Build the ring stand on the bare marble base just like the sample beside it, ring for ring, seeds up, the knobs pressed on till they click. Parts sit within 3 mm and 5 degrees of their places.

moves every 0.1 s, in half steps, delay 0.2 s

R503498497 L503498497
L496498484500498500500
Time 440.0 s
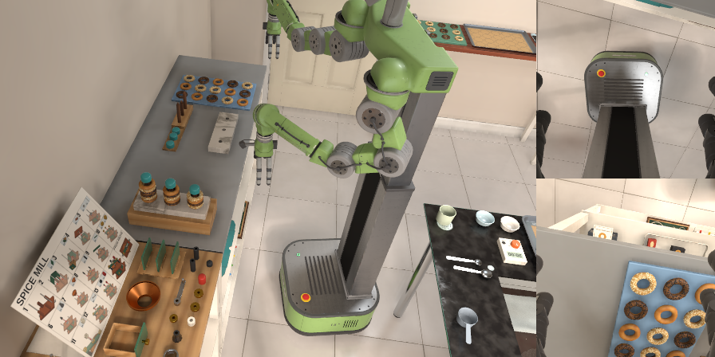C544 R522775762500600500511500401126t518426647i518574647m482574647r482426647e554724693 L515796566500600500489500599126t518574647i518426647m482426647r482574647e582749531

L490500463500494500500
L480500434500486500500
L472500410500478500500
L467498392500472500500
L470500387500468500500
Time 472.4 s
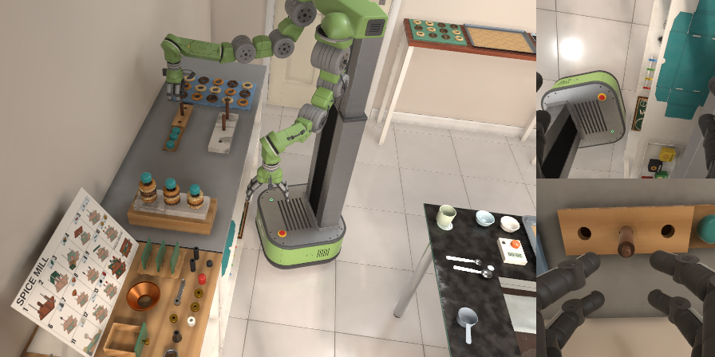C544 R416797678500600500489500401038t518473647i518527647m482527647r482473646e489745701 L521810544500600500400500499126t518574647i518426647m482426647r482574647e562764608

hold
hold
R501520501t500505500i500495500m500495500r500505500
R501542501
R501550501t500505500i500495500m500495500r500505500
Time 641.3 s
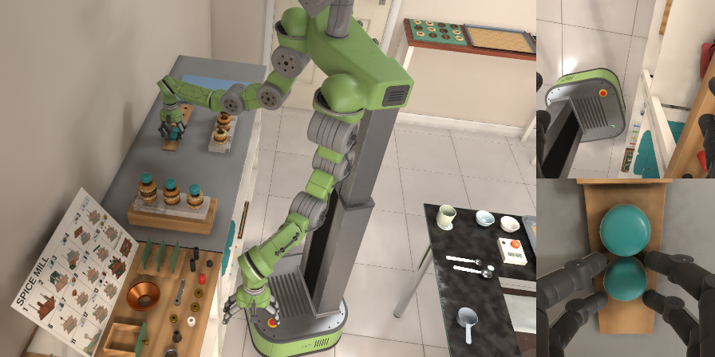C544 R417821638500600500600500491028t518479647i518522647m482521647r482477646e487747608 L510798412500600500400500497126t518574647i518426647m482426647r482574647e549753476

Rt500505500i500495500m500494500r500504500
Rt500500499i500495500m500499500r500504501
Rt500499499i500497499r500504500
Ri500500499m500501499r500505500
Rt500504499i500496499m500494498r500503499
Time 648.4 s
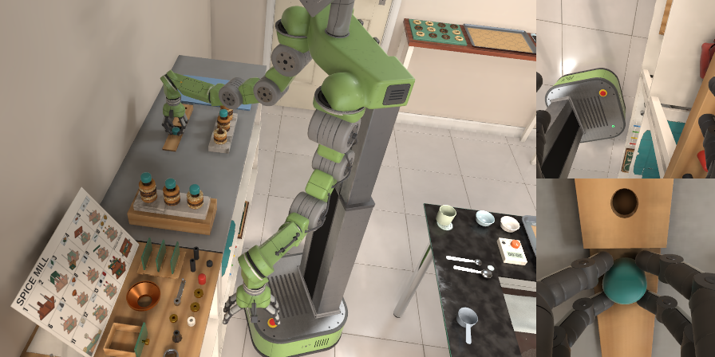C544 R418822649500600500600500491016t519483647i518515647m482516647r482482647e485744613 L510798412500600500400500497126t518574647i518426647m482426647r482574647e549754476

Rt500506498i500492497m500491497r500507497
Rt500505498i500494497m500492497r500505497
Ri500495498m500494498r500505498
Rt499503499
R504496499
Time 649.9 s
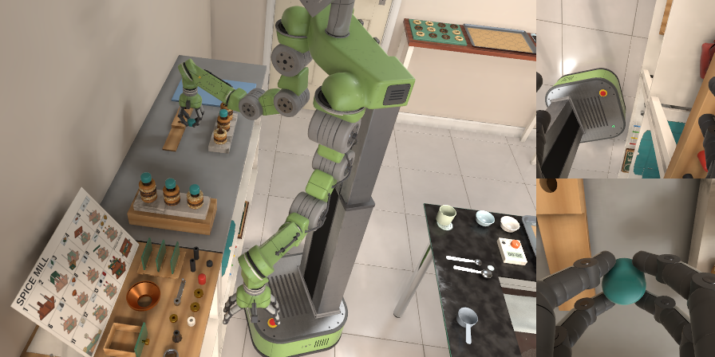C544 R440802642499600501600502491013t519485647i518513646m482514647r482484647e505749604 L511798412500600500400500497126t518574647i518426647m482426647r482574647e549754476

R603482468
R593492472
R572498478
R549500485
R526502493
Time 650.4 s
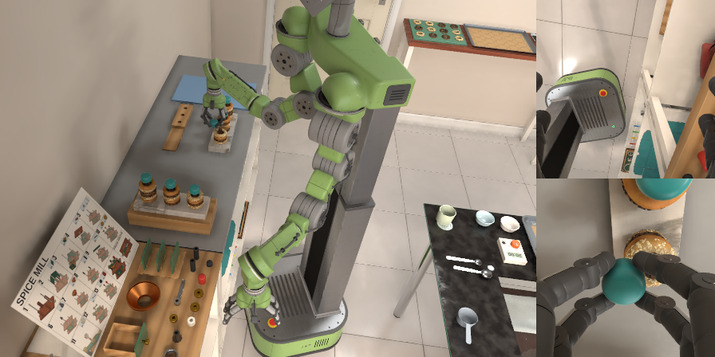C544 R464796634499600501600501491013t519485647i518513646m482514646r482484647e526750592 L511798412500600500400500497126t518574647i518426647m482426647r482574647e549754476

hold
hold
hold
hold
hold
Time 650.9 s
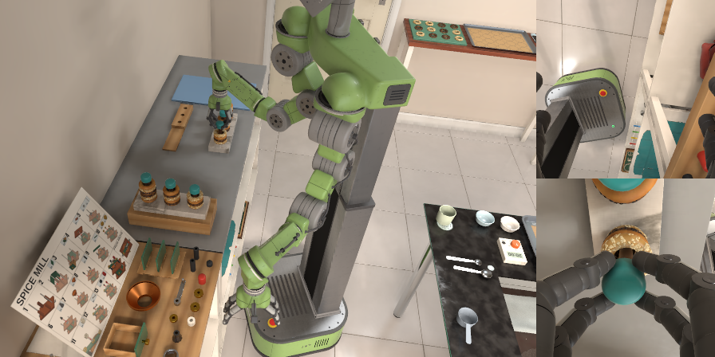C544 R469797632500600501600500491013t519485647i518513646m482514646r482484647e531749589 L510798412500600500400500497126t518574647i518426647m482426647r482574647e549754475

R504502502
R506508503
R504512502
R501514501
R501510501
hold
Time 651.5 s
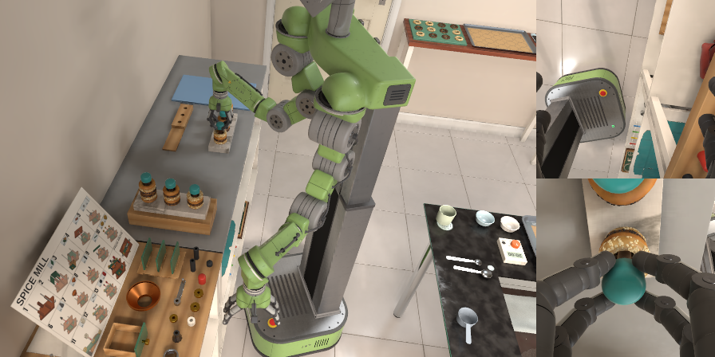C544 R469798633500600501600500491013t519485647i518513646m482514646r482484647e531750589 L510798412500600500400500497126t518574647i518426647m482426647r482574647e549754475

hold
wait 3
Re497512503
Rt499502499i500496498m500495498r500505498 Le499498499
R501504501t499496499i500504499m500503499r500498499
R501504501t499489500i500513500m500512500r500490500
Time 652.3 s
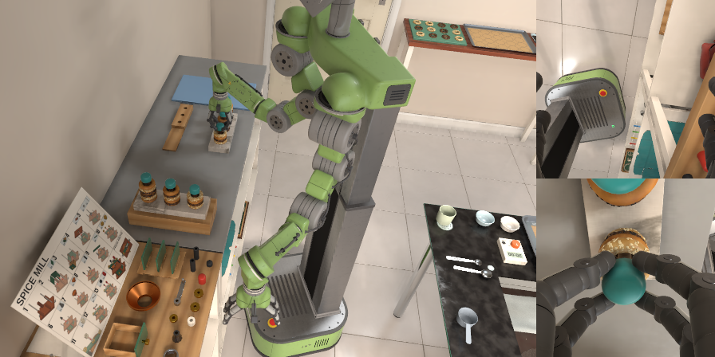C544 R469799633500600501600500491013t519485647i518513646m482514646r482484647e531751589 L510798412500600500400500497126t518574647i518426647m482426647r482574647e549754475

Rt500487500i500515501m500514500r500488500
Ri500513501m500512501
Ri500506500m500506500
R501488499i500502500
R500468497
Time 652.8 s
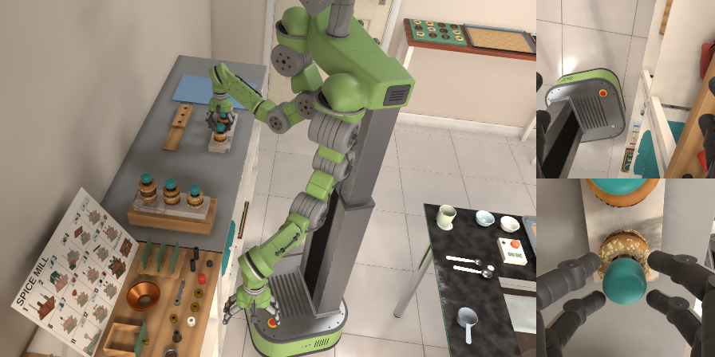C544 R469800633500600501600500491039t519472646i518527646m482527646r482473647e531752589 L510798412500600500400500497126t518574647i518426647m482426647r482574647e549753475

R501460489
R498472474
R498486472e504502496
Re501506499
R500498497
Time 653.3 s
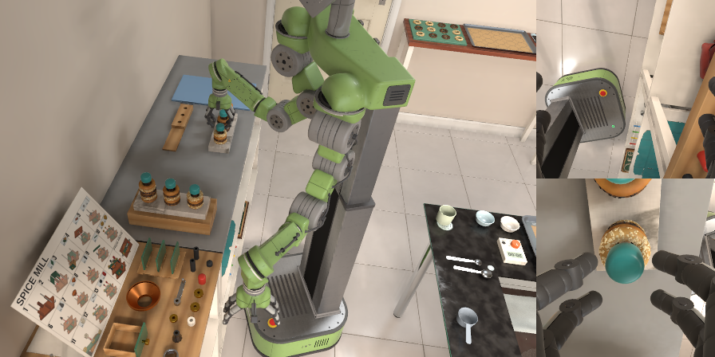C544 R469794630500600501600500491042t519471646i518529646m482529646r482471646e532750589 L510798412500600500400500497126t518574647i518426647m482426647r482574647e549753476

hold
R501500501
hold
Rt500502500i500498500m500498500r500503500
Rt500504500i500495500m500496500r500505500
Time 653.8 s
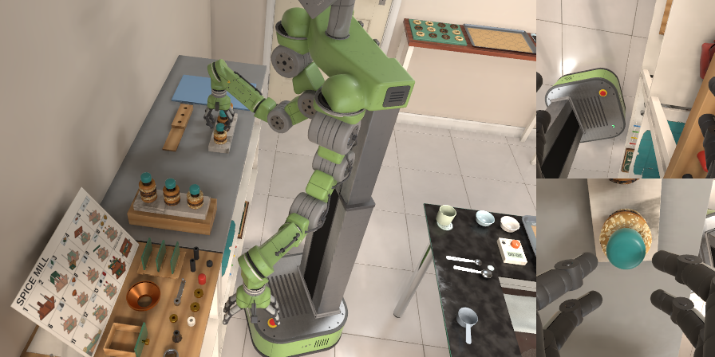C544 R468794628500600501600500491042t519471646i518529646m482529646r482471646e532750589 L510798412500600500400500497126t518574647i518426647m482426647r482574647e549754475

Rt500504500m500496500
Rt500504500i500495500m500496500r500505500
Rt500504500i500495500m500496500r500505500
Rt500504500i500496500m500496500r500505500
Rt500504500i500496500m500496500r500505500
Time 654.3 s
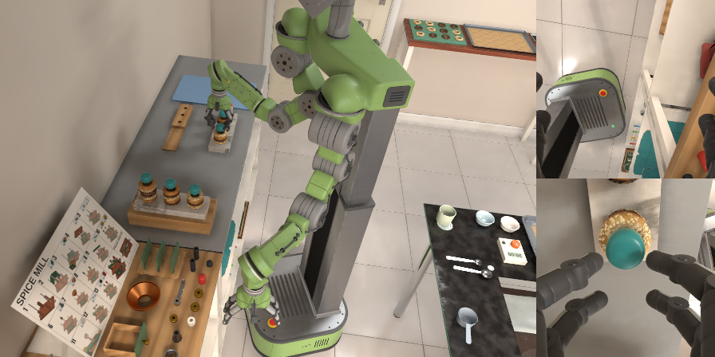C544 R469794628500600501600500491032t519476646i518523646m482525646r482477646e532750589 L510798412500600500400500497126t518574647i518426647m482426647r482574647e549754475

Rt500504500i500496500m500496500r500505500
Rt500504500i500496500m500496500r500505500
Rt500504500i500496500m500496500r500505500
Rt500504500i500496500m500496500r500505500
Rt500504500i500496500m500496500r500505500
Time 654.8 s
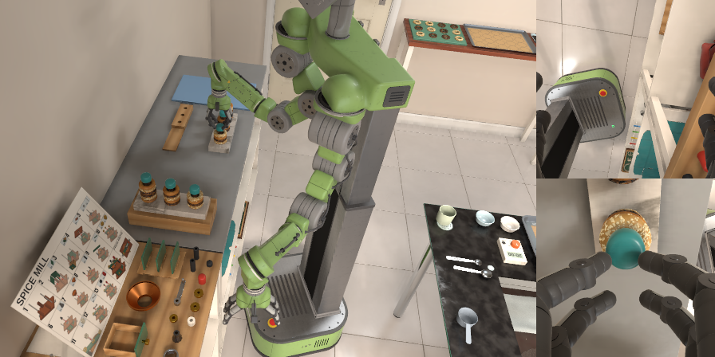C544 R468794628500600501600500491019t519483646i518517646m482519646r482484647e532750589 L510798412500600500400500497126t518574647i518426647m482426647r482574647e549754475

Rt500504500i500495500m500496500r500505500
Rt500504500i500495500m500496500r500505500
Rt500504500i500495500m500496500r500505500
Rt500504500i500495500m500496500r500505500
Rt500504500i500495500m500496500
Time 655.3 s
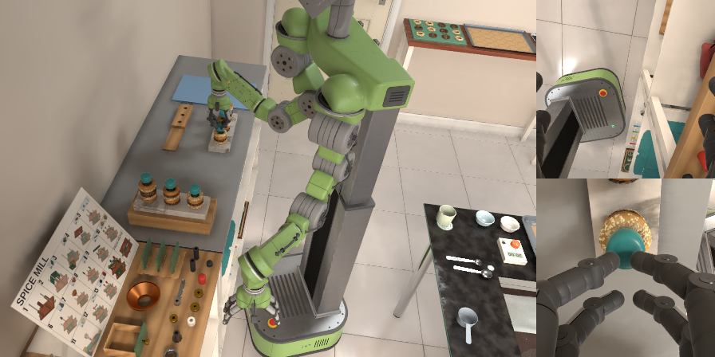C544 R468794628500600501600500491006t519489646i518511646m482513646r482491647e532750589 L510798412500600500400500497126t518574647i518426647m482426647r482574647e549754475

Rt500504500i500495500m500496500
Rt500504500m500496500
R501506501m500495500
R501512501t500502499i500496498m500498499r500503499
R501518501t500504498i500492496m500494497r500507497
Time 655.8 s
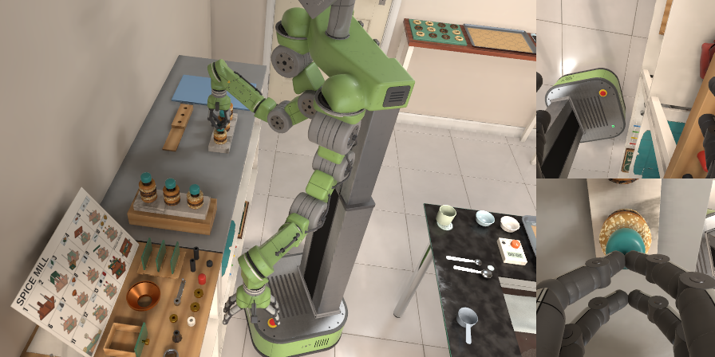C544 R468794628500600501600500491000t519493647i518507647m482509647r482495647e532750589 L510798412500600500400500497126t518574647i518426647m482426647r482574647e549754475

R503520500i500492497
R504530499t500510496i500486494m500487494r500514493
R503536500t500522488i500469482m500471483r500530481
R504538499t500532478i500457466m500458467r500542465
Rt500532478i500457465m500457466r500543464
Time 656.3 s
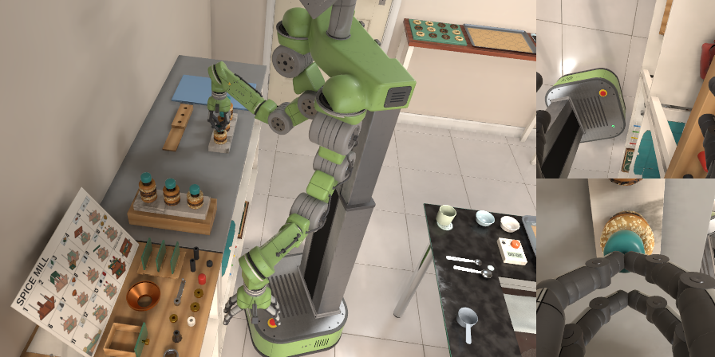C544 R468796628499600502600502491000t519494646i518505646m482507646r482496646e532752588 L511798411500600500400500497126t518574647i518426647m482426647r482574647e549754475

Rm500458466r500542464
Ri500457466
R507532502t500530479
R507514502
R508492509
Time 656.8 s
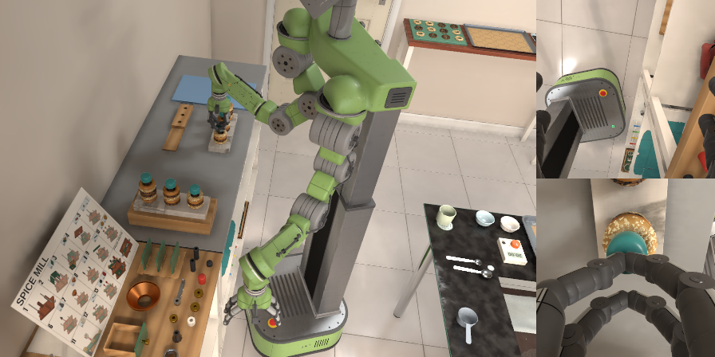C544 R468796628498600503600502491000t518496645i518504645m482506646r482497646e532753588 L511798412500600500400500497126t518574647i518426647m482426647r482574647e549754476

R508476541
R508464577
R512470587
R511484577
R509494557
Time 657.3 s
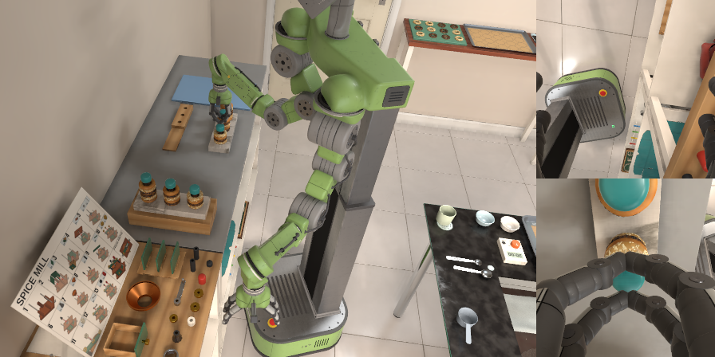C544 R469791638500600500600500491000t519496645i518504645m482506646r482497646e529749591 L510798412500600500400500497126t518574647i518426647m482426647r482574647e549754475

R507498540
R505506520
R501512507t500528481i500460469m500461470r500539468
R501518499t500522486i500467477m500469478r500532476
R501520499t500515491i500475485m500477485r500523484
